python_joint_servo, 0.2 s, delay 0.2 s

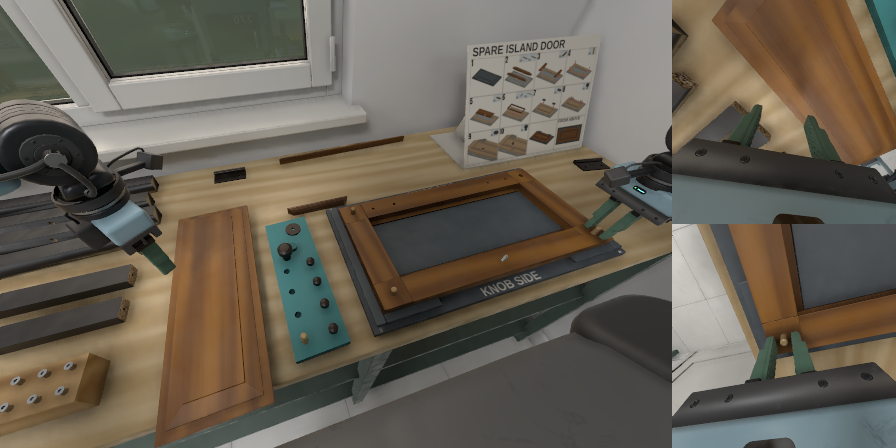R joints 124 97 -96 93 90 -88 -94, 365 -636 50, 0 1 -100, 100 0 0, 22. L joints 134 40 -104 101 -81 83 8, 521 196 91, 0 0 -100, -78 -63 0, 60. Torso joints 363. Base. Head -17 49. Camera 204 -23 441, 63 -19 -75, -29 -96 0
right.servo_j([2.171, 1.693, -1.679, 1.622, 1.567, -1.538, -1.640])
right.gripper.move(0.022)
left.servo_j([2.337, 0.701, -1.812, 1.771, -1.412, 1.449, 0.143])
left.gripper.move(0.060)
torso.move(0.363)
base.move(0.000, 0.000, 0.000)
head.move(-0.299, 0.849)

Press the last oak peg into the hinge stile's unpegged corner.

right.servo_j([2.187, 1.658, -1.619, 1.655, 1.573, -1.614, -1.631])
right.gripper.move(0.026)
left.servo_j([2.336, 0.701, -1.812, 1.770, -1.412, 1.449, 0.142])
head.move(-0.297, 0.849)
